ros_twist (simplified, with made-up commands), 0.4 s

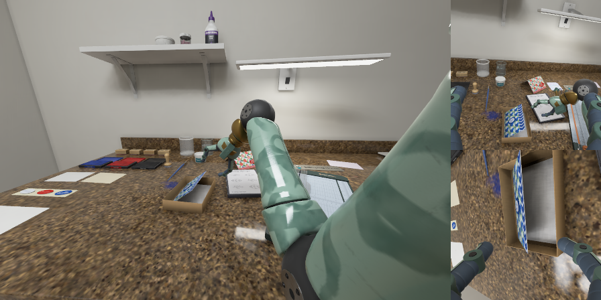R 398 -278 114, 63 19 -75, -61 -48 -63, 48, tips 0 -30 96, 0 29 97. L 335 -18 364, 51 -85 -7, -85 -52 8, 83, tips 0 50 96, 0 -49 97. Camera 102 -62 258, 72 -64 -26, -66 -75 0

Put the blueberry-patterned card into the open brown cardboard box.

right_twist: {linear: {x: -0.055, y: 0.008, z: 0.044}, angular: {x: 0.00, y: 0.00, z: 0.00}}
right_gripper: {position: 0.050}
right_thumb: {thumb_x: 0.000, thumb_y: 0.000, thumb_z: 0.000}
right_index: {index_x: 0.000, index_y: 0.000, index_z: 0.000}
left_twist: {linear: {x: 0.000, y: 0.000, z: 0.000}, angular: {x: 0.00, y: 0.00, z: 0.00}}
left_gripper: {position: 0.083}
left_thumb: {thumb_x: 0.000, thumb_y: 0.000, thumb_z: 0.000}
left_index: {index_x: 0.000, index_y: 0.000, index_z: 0.000}
